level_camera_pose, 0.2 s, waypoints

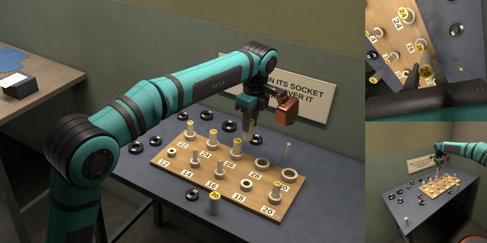R 207 691 958, -1 100 0, 69 0 72, 29. Camera 830, 0 58 82, 100 0 0
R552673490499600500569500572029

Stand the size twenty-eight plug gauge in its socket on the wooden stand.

R561681481500600500570500571024
